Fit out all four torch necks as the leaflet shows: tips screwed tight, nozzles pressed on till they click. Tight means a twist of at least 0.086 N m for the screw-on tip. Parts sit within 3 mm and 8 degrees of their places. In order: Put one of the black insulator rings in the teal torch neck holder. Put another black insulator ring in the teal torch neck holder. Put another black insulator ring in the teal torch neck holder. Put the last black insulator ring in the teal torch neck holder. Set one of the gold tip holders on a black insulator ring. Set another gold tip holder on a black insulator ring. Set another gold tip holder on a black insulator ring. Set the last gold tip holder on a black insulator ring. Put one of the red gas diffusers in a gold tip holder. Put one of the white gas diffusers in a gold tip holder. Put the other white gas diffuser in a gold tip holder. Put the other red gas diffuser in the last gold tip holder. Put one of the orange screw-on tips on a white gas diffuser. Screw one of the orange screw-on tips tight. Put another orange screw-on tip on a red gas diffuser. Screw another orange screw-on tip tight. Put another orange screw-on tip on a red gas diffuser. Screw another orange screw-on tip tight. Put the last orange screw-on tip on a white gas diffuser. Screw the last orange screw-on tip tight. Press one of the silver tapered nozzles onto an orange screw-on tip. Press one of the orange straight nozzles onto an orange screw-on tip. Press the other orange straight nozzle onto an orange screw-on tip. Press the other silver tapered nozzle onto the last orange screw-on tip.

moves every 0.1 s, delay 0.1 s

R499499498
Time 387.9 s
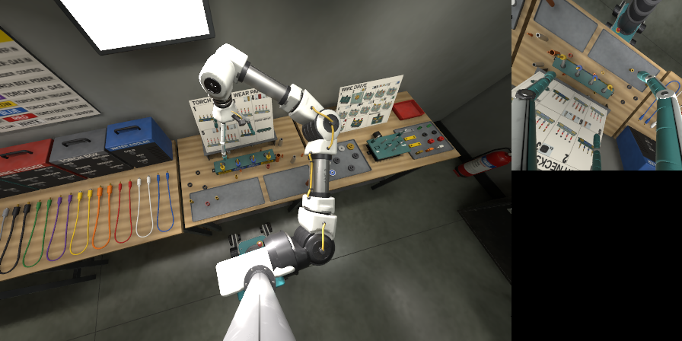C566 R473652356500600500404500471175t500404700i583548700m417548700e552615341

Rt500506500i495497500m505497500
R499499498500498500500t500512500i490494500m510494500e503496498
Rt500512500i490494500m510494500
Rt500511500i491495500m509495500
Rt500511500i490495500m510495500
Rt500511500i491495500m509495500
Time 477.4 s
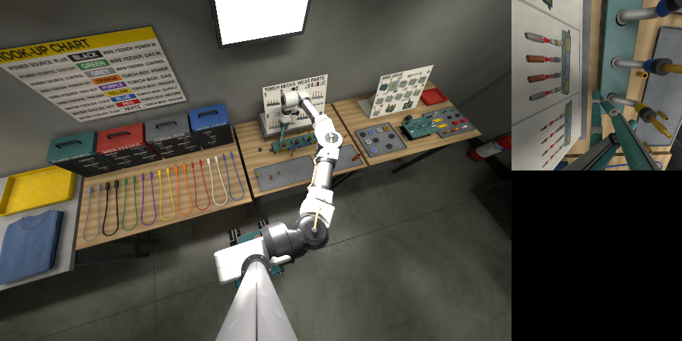C566 R543749426499600492480492402052t500579673i496505712m509494711e576659349

hold
hold
hold
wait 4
R499504498
R499509499
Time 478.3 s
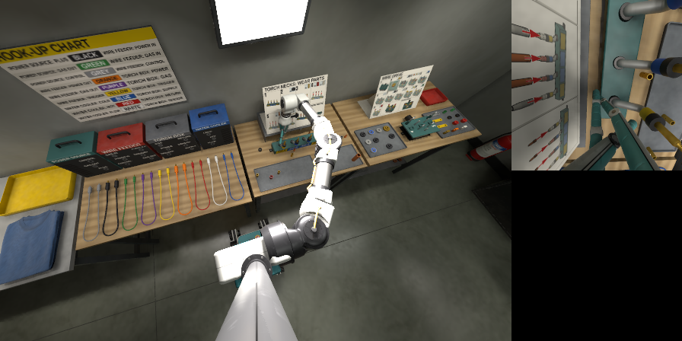C566 R543750426499600493480493402052t500579673i496505712m509494711e576660349

R498515500
R498517501
R499518501
R498518500
R498517500
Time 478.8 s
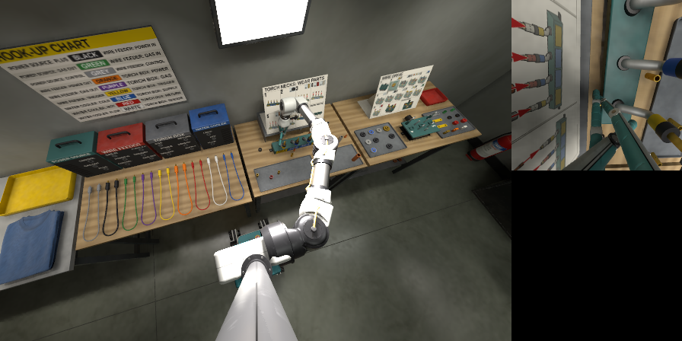C566 R543758427499600493480493402052t500579673i496505712m509494711e573665350

R498516500
R499512500
R499508499
hold
Rt500498501
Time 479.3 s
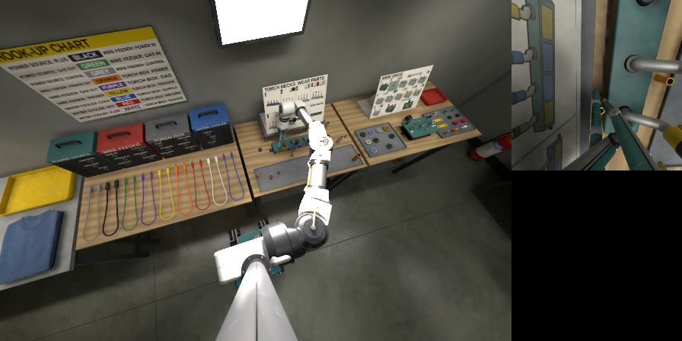C566 R542763428499600493480493402052t500580673i495504712m508493711e571668350

hold
Rt500499501
Rt500501499i501502501
Rt500501500
R498499497t500499501
R496499496t500498502i501502500
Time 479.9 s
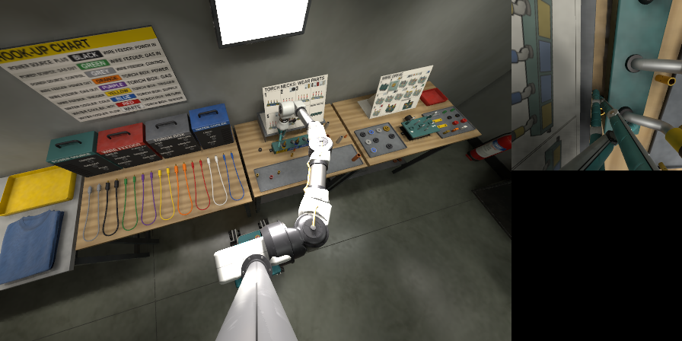C566 R543764428499600492480493402052t500580672i496505713m508493711e571668350

R492498495i502503500
R489498495i502503500
R486498494i502504501
R485498493t500501499
R485498493i501505501
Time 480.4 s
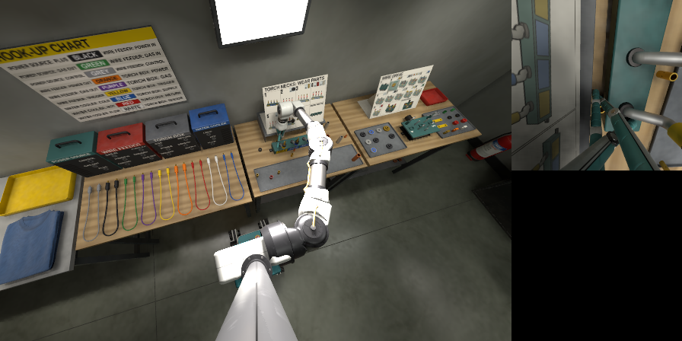C566 R538764426499600493480493402051t500579673i497504713m509493711e570668350

R485498494
R485498494i501505500
R485499494
R485499493i501505500
R485499493
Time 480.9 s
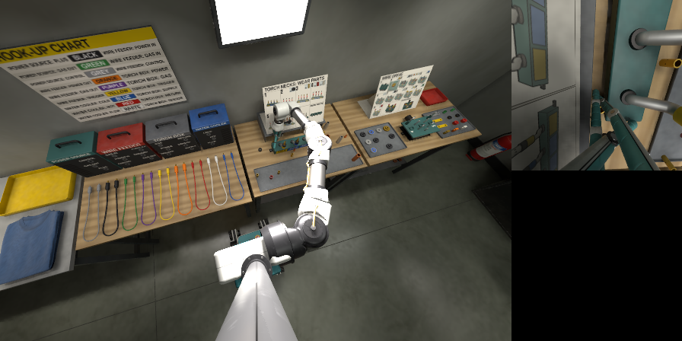C566 R533764425499600493481493402052t500580672i495504712m508493711e569667351

R485498493i502506501
R485498493i503507501
R486498493
R488499494i502507501
R492499495i503508501
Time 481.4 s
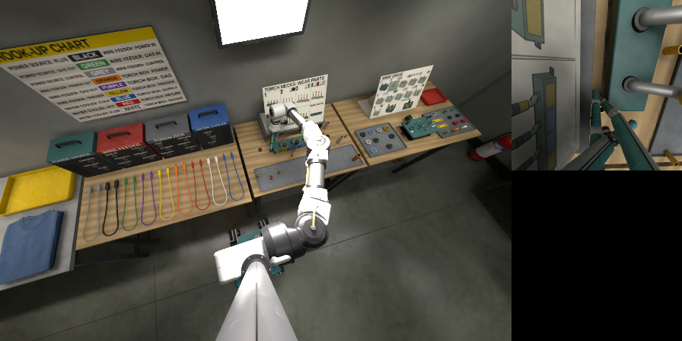C566 R528763423499600493481493402052t500580672i495503712m508493711e567667351

R495499496
Ri503508501
Ri502508501
hold
Ri502509501
R499498497
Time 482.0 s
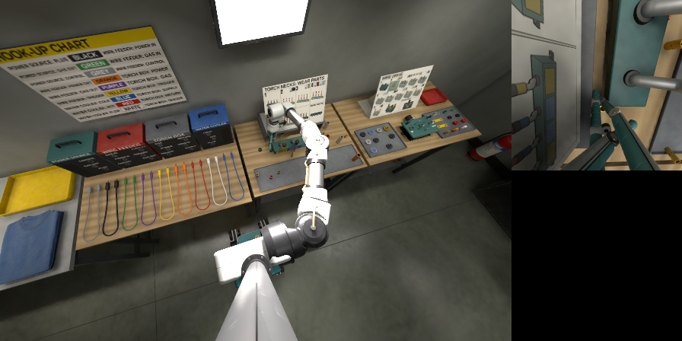C566 R526764423499600493481493402052t500580672i495504712m509493711e567667351

R500493496
R501486496i502509502
R502479496i502509502
R503476496i503507501
R504473495500501499500i505506501
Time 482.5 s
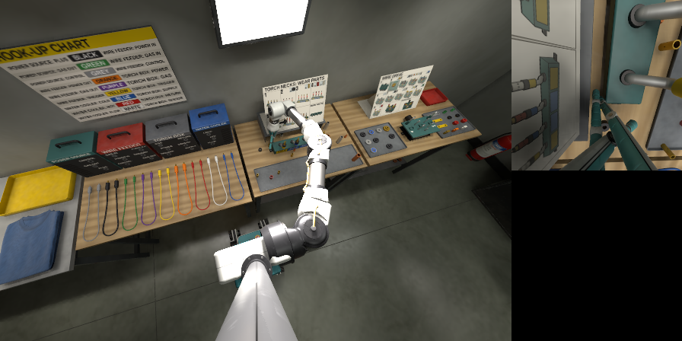C566 R527759423499600493480493402055t500580672i494510713m509493711e569665351

R505471492501502498500i506504501
R508467487503505494500i508503502
R511464482505508490500i508502502e518472496
R512463481507510487500i501496500
R511463483508512485500i496494498
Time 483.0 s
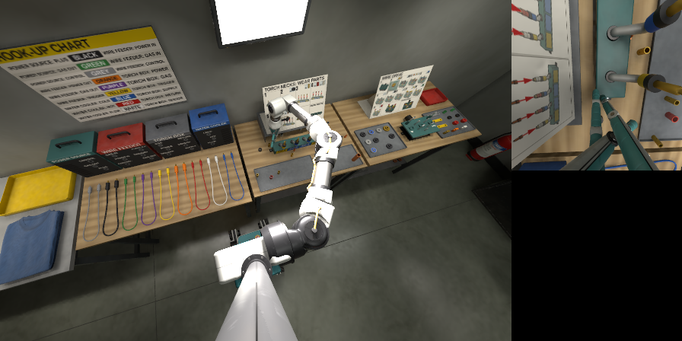C566 R532744418510599499471502404054t500580672i499509714m509493711e577655349

R511466485509513484500i496495498
R512468487509513484500i498498499
R513470489510513484500
R513472490510513484500
R513473490511512485500
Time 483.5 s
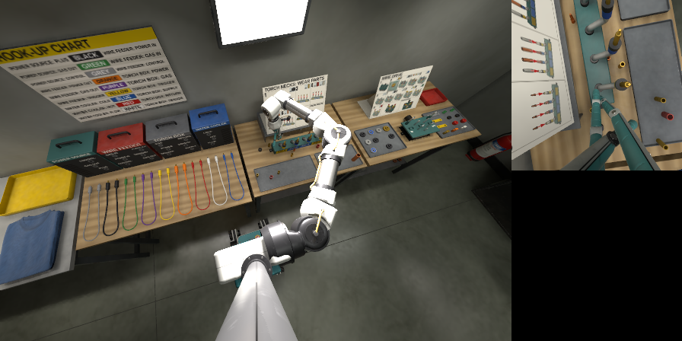C566 R539732414533594509456523413052t500580672i496506712m509493711e579645348

R512474491512512485500
R514476492513512485500
R514476493513512485500
R515477493514511486500
R516478493514510486500
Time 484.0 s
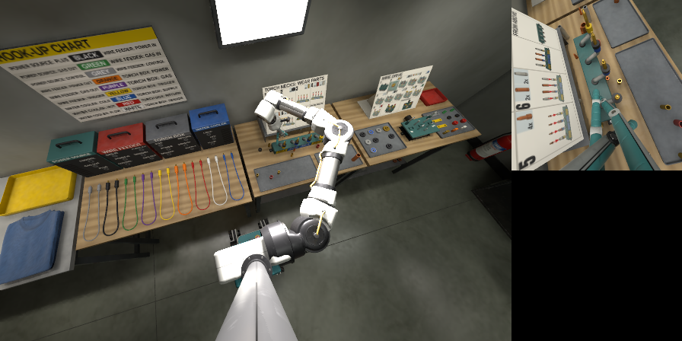C566 R546722412552584517451546426052t500580672i496506712m509493711e577638348

R519479494515510487500
R521480494515510487500
R523481495516510487500
R525483496516509487500
R529486497516509487500
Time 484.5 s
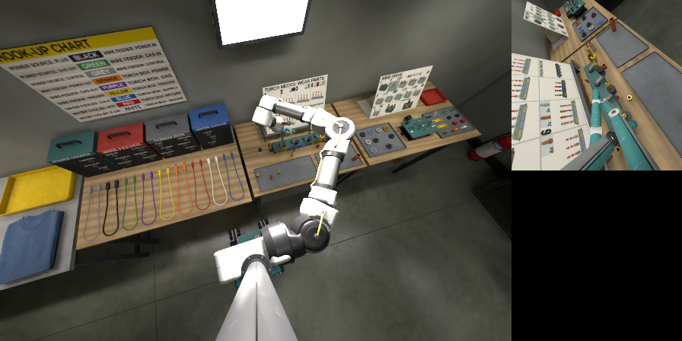C566 R556714411569567525452569446052t500580672i496506712m509493711e577635348

R532491498516508488500
R532498499515507489500e505501498
R529505499513505491500
R521509500509503493500
R513511499506502496500
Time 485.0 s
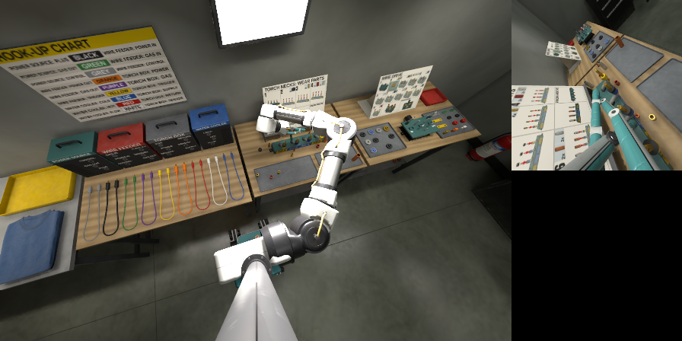C566 R570713411581550531460585466052t500580672i496506712m509493711e579635347

R506508499
R502503499502501499500
hold
hold
hold
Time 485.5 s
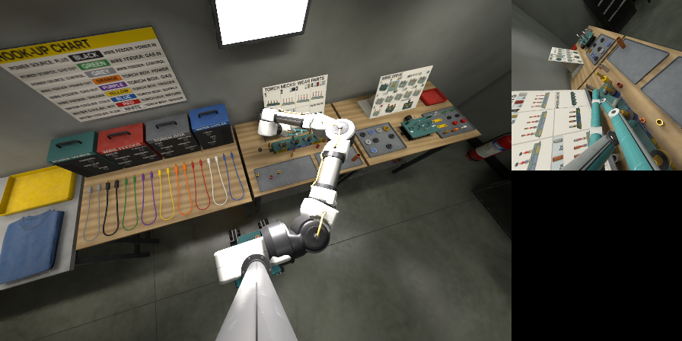C566 R571714411582548531461587469052t500580672i496506712m509493711e579637347

Rt500490508i506503501m486509503
Rt500450531i536518502m457526504
Rt500404540i575538492m419548494
Rt500372523i588544477m409554476
Rt500365485i568534472m432540471
Rt500405471i540520476m461523475
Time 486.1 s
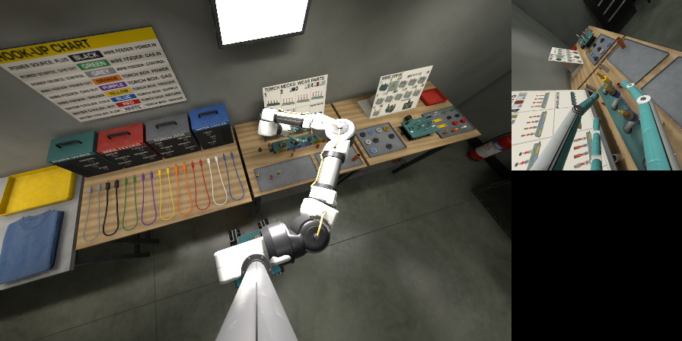C566 R571714411582548531461587469175t500427709i590553695m409552695e579637347

hold
Rt500482489
hold
hold
R499492495500499501500t500499499
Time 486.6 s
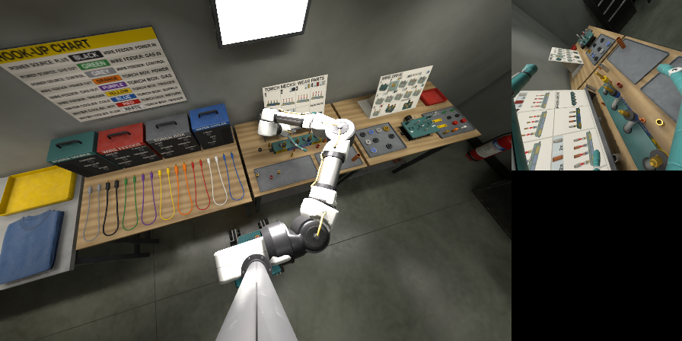C566 R571714411582548531461587469175t500376683i607562682m393562682e579637347

R496485491501498503500
R486478489501497507500
R474478490501496511500
R463489496502495514500
R459504502502494517500
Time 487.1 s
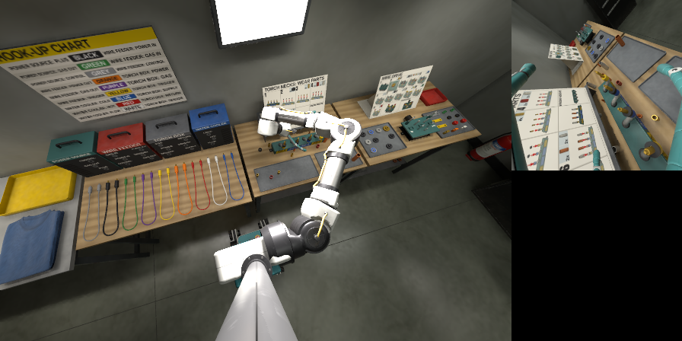C566 R566709409576555534455583468175t500375683i607562682m393562682e582633345

R461518506503493519500
R466526509503492520500
R472531509503492520500e515513495
R476534510503492520500
R478535511504492520500
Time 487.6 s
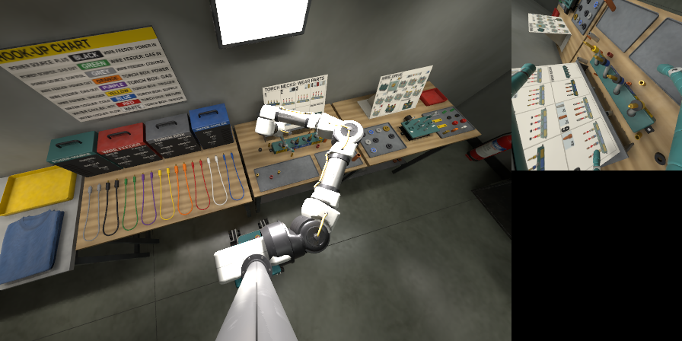C566 R549720414553572545436568465175t500375683i607562682m393562682e586637344

R481538512504491520500
R483540514505491519500
R485542516505491518500
R486540517504493516500
R489537516503494513500e509519496
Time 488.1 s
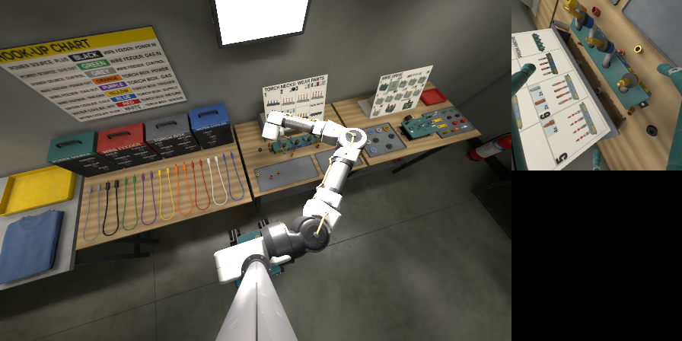C566 R540736420529579553425554461175t500375683i607562682m393562682e593647341

R493528513503496510500e504513498
R495520510502497506500e503508499
Re502508499
R498503502
hold
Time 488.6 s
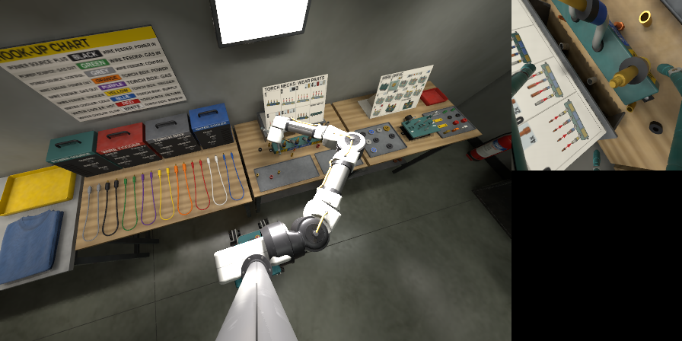C566 R537747425518580557421546459175t500375683i607562682m393562682e593650341

hold
hold
hold
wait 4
R500493495500500498500
R500487492499501496500
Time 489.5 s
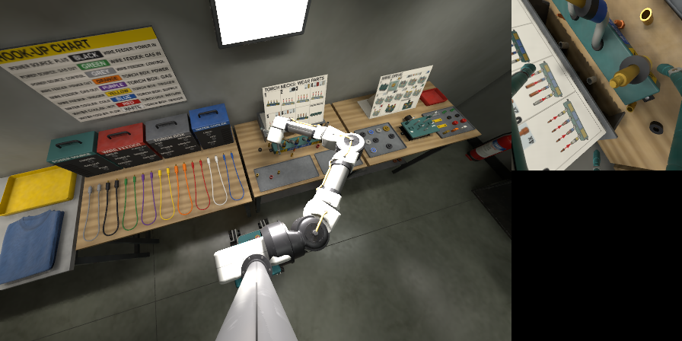C566 R537747425518580557422546459175t500375683i607562682m393562682e593651341

R501479487498503491500
R501475484497504487500
R501472482496505484500e478483512
R501472481495506481500
R501473479495507480500
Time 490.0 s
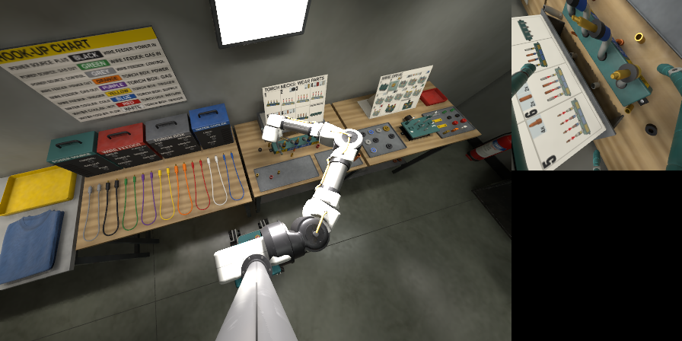C566 R539737419534578552429558460175t500375683i607562682m393562682e587645344

R502475479495507479500
R503479477495507479500
R505484476495507479500
R505493475496507480500
R506503476496507480500
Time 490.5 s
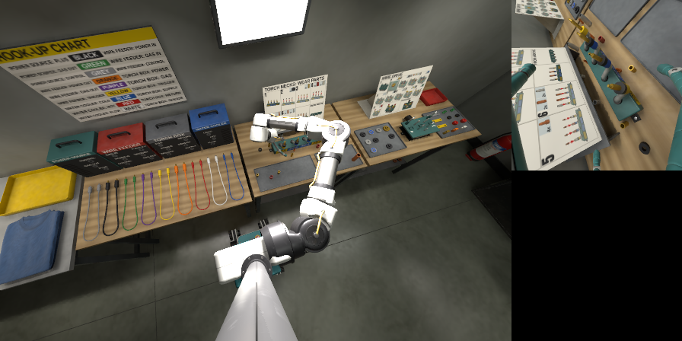C566 R543729410561568542444574462175t500375683i607562682m393562682e574641350

R505514481497506482500
R503521488497505483500
R501526496497504485500
R499527503498504487500
R500526506499503490500
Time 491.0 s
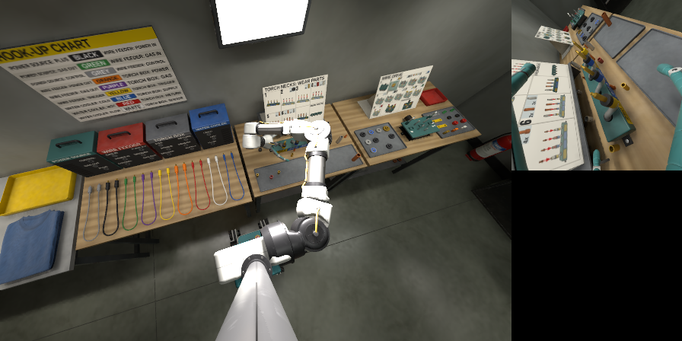C566 R546738405579552533461584462175t500375683i607562682m393562682e559649355

R500525507501502493500
R501521506503500495500
R502518505505499495500
R503515505505499495500
R505512505506499495500
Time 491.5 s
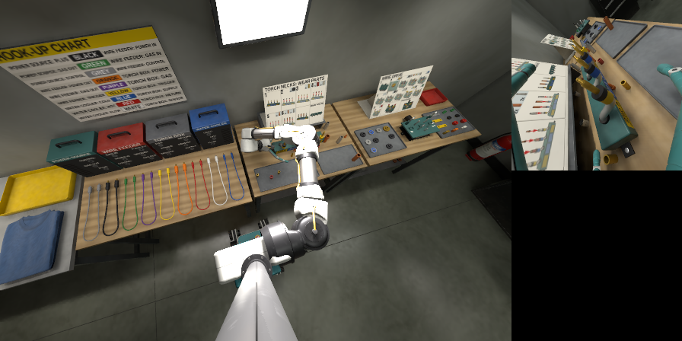C566 R547745408583544534468588465175t500375683i607562682m393562682e551657356

R506509507506500495500
R508507510507500494500
R510504514506500493500
R511502517506499492500
R513500520505499492500
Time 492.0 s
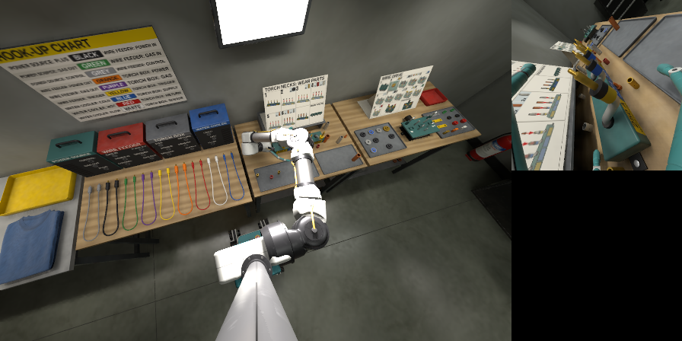C566 R552748414587532538477594473175t500375683i607562682m393562682e547663356

R513499522505499491500
R513499522505500491500
R514500521505500491500
R514500518505500492500
R514501514505499493500
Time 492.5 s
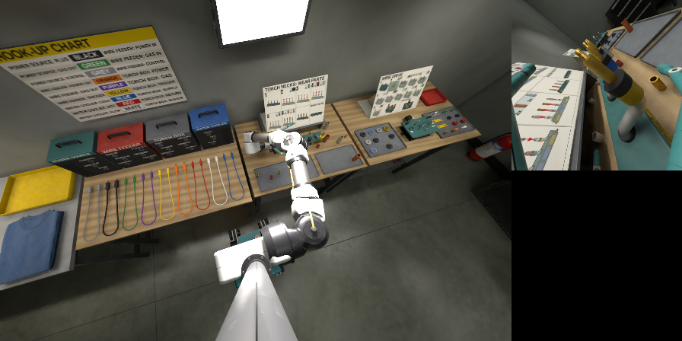C566 R558748423590518539489597480175t500375683i607562682m393562682e541669355

R511501510504499495500
R508501506503499497500
R505499503502500499500
hold
hold
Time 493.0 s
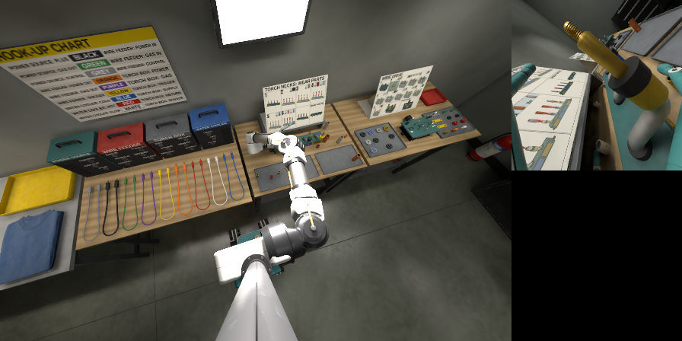C566 R561748426591513540493598483175t500375683i607562682m393562682e540672354

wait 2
R502499496
R504499494
R507499491
R508499490
R509499489
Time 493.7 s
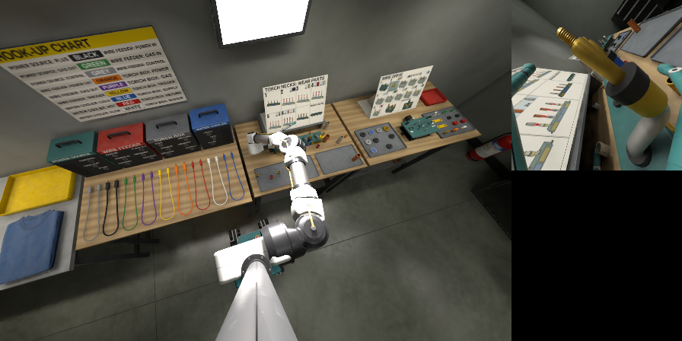C566 R563748424590514540493598483175t500375683i607562682m393562682e542671355

R509499489e507496501
R508499491
R505498492
hold
hold
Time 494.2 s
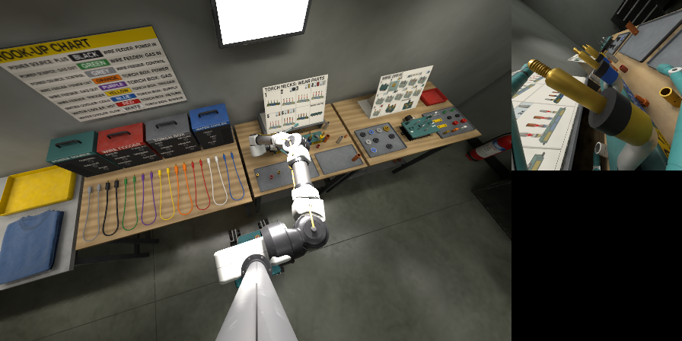C566 R566748421590514541493598483175t500375683i607562682m393562682e545668355

hold
hold
R502499497
R504499495
R507499493
R508498492499501501500
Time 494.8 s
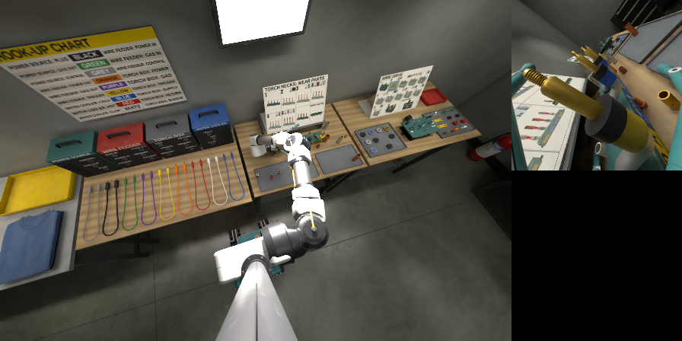C566 R567748420590514540493598483175t500375683i607562682m393562682e546668355

R508496492497502501500
R508494494494502502500
R507494496493502502500
R506494497494502502500
R503496498496502501500
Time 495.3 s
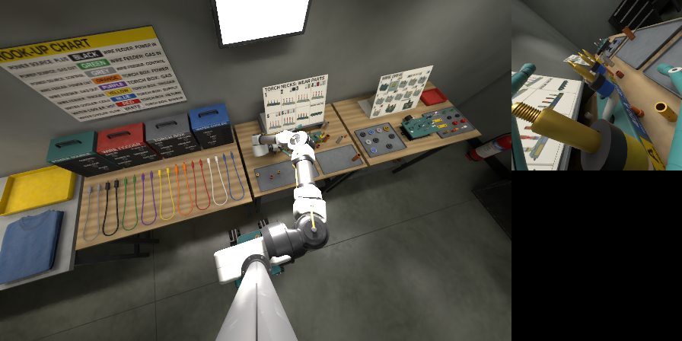C566 R571747418591518537490597477175t500375683i607562682m393562682e551665355

hold
hold
hold
R496497496500500501500
R493496494499500502500
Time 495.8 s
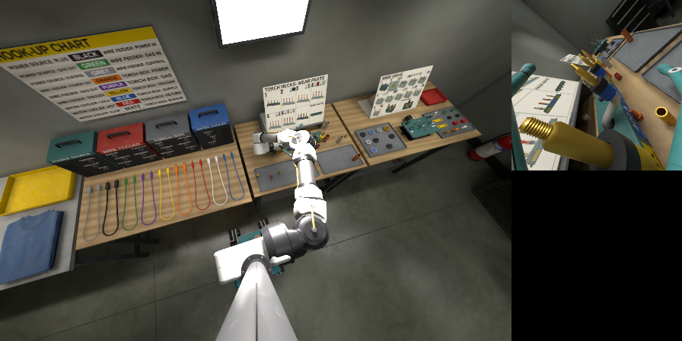C566 R571747417591520536489596475175t500375683i607562682m393562682e551664355

R489494492497500504500
R488492490496500505500
R489489490495501506500
R490486489495501506500
R492483490495501506500
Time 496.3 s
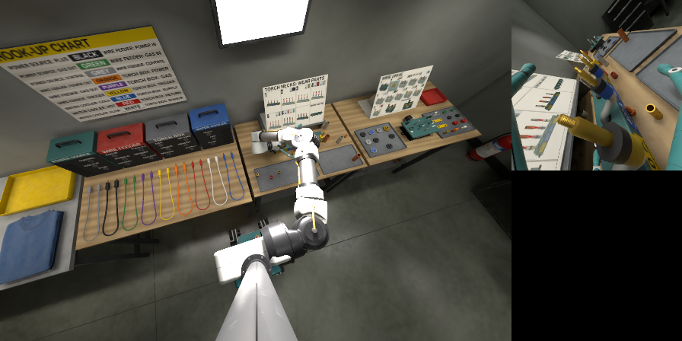C566 R566745414590528534482594470175t500375683i607562682m393562682e554659355

R494480490496500506500
R496480492497500506500
R497482494498500505500
R499488496
R499493497499501501500
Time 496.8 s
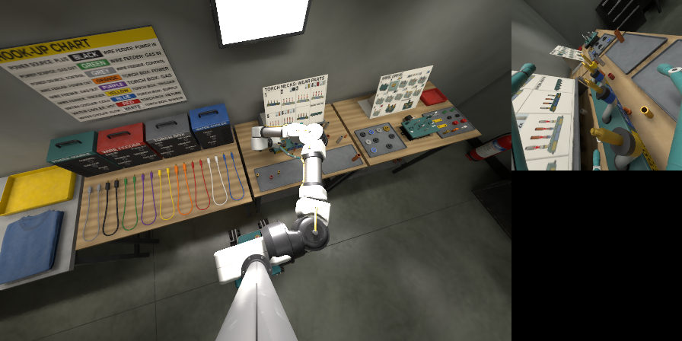C566 R565738411587537533475590466175t500375683i607562682m393562682e560652355

hold
hold
R499498499500500500500
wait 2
R500499499
hold
R500499500
hold
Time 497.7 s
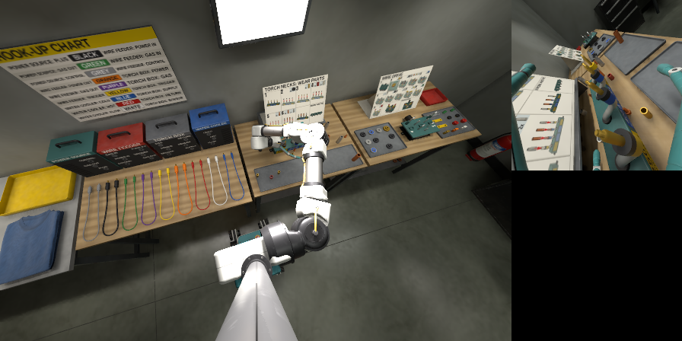C566 R565738411587537532474590465175t500375683i607562682m393562682e560652354

hold
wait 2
R499497499498500501500
R500495499496500503500
R501492501493500506500
R502491503490500509500
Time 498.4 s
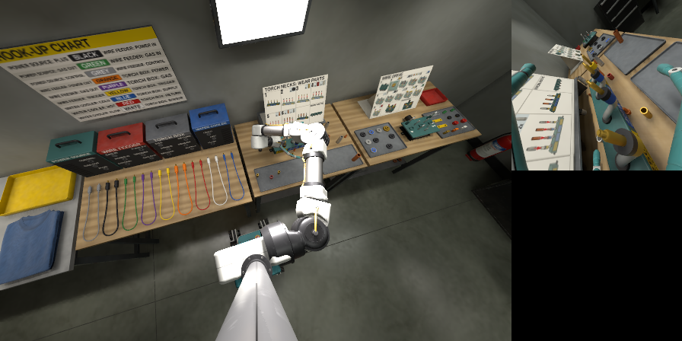C566 R565738411586540531473589463175t500375683i607562682m393562682e562650354

R503492505487500511500
R504493507485500513500
R504495508484500514500
R504496507483499514500
R504497507483499514500
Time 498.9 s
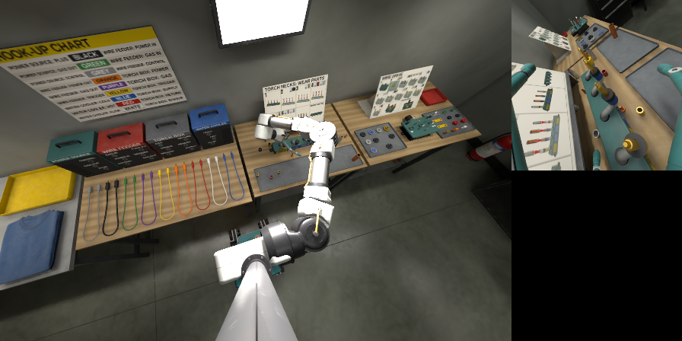C566 R566737414578559521459574447175t500375683i607562682m393562682e571646352

R504498507484498514500
R504499507484498515500
R504500506484498515500
R505501506484498515500
R504502505485498515500
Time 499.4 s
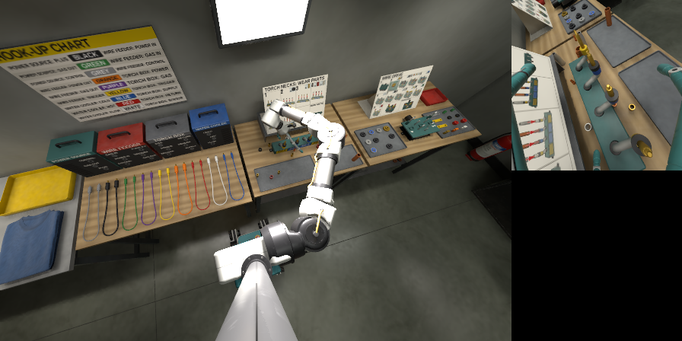C566 R566738416561579504446546429175t500375683i607562682m393562682e576647350

R504503505486498515500
R504504505487498514500
R503504504488498512500
R502503503490498510500
R501503501493499508500
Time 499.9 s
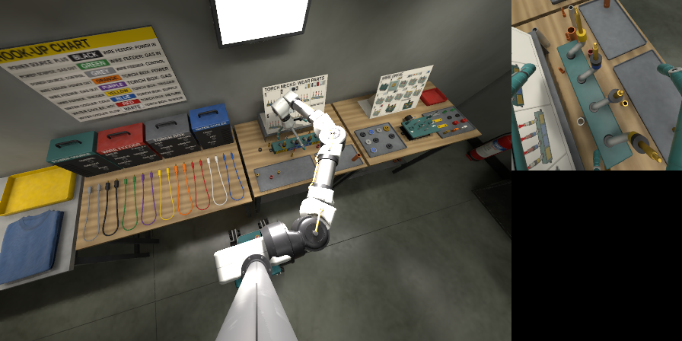C566 R567741417545589489442520421175t500375683i607562682m393562682e576651350

R501502500496499506500
hold
R500500498499500501500
R499498498
hold
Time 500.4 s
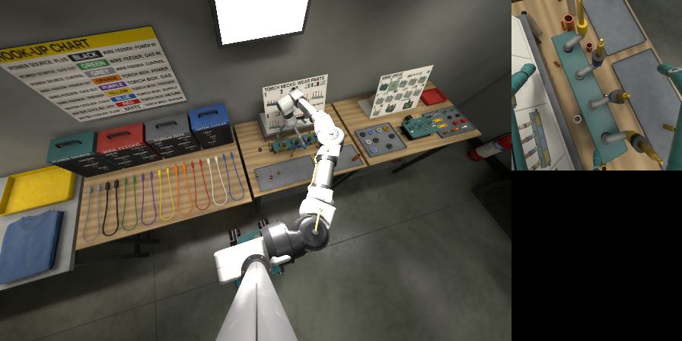C566 R567742418540590486441514420175t500375683i607562682m393562682e576652350

hold
hold
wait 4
R500492495501497502500
R502484491501492505500
R505473482503484510500
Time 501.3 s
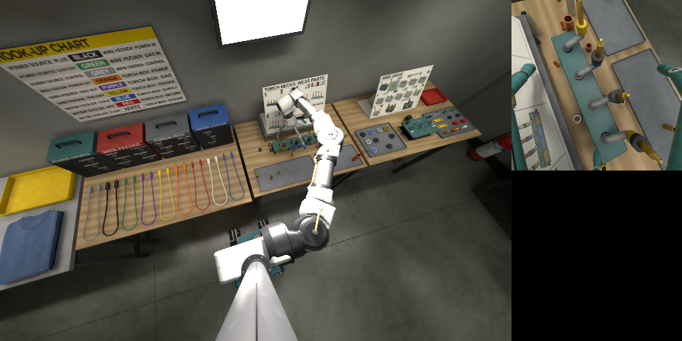C566 R567740417539591487444513418175t500375683i607562682m393562682e579650348

R508466474504476514500
R510463467507469516500e577483451
R511463464509464517500e579489440
R511464463511461516500
R510466462513460515500
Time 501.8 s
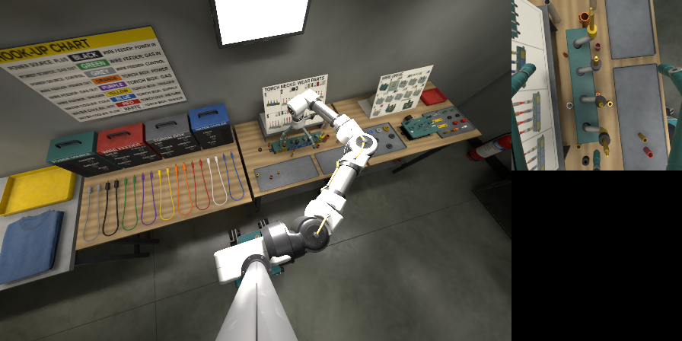C566 R570728408522597508476514404175t500375683i607562682m393562682e609644328

R510468461515461512500
R510469461516463510500
R510472463515468507500
R509475466514474505500
R506482473510481503500
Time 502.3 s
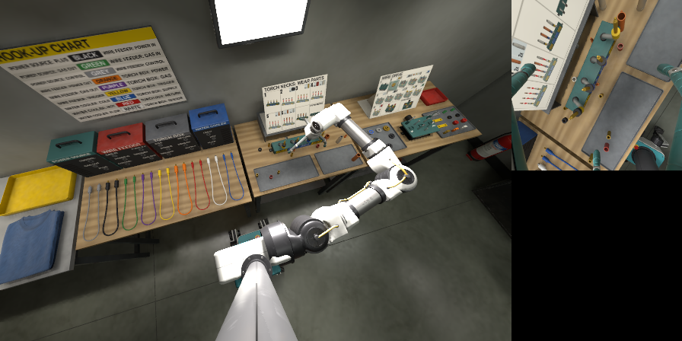C566 R572716395496594534524534409175t500375683i607562682m393562682e630651297

R504489480507488501500
R501494489
R500497494
hold
hold
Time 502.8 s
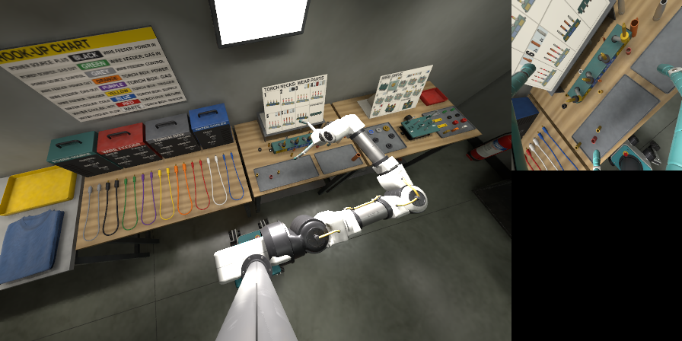C566 R573712389489591541536542417175t500375683i607562682m393562682e633654288

hold
hold
R499499499 B500497500
B500488500
B499475500
B499462500
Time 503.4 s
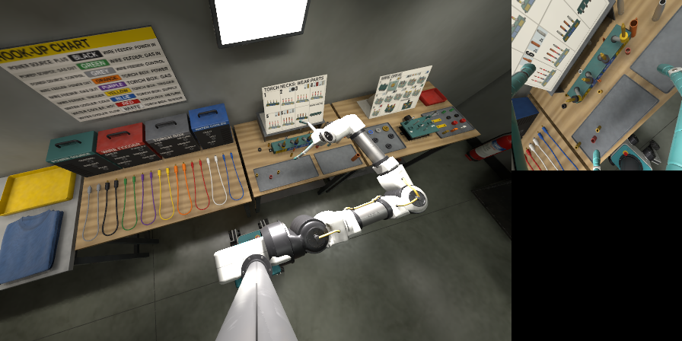C566 R575711390490591541536542417175t500375683i607562682m393562682e637654289

B499453500
B499447500
R504501501500499501500 B498447500
R500499499 B499450500
B499458500
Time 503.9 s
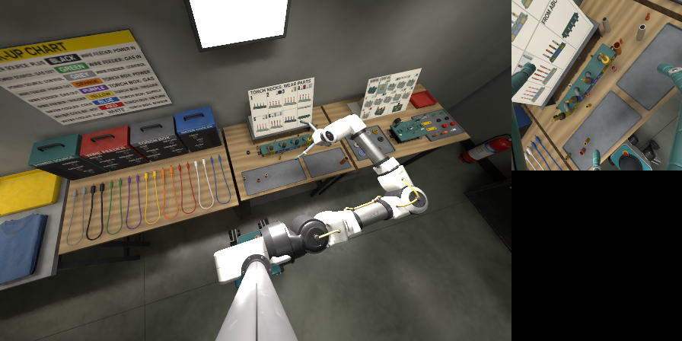C566 R574712390489591541536542417175t500375683i607562682m393562682e636655288

B499468500
B499481500
hold
hold
hold
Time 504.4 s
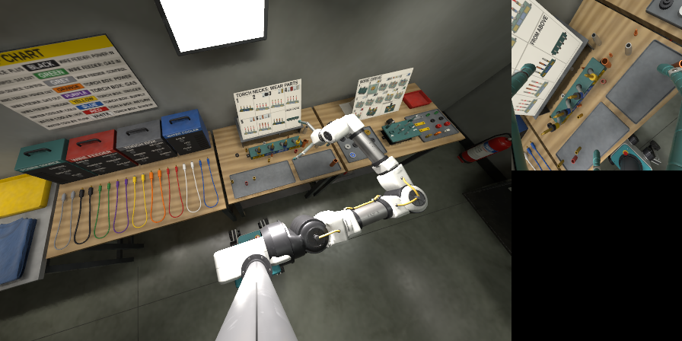C566 R569712388488591541536542417175t500375683i607562682m393562682e628654287

hold
hold
R505501500
hold
hold
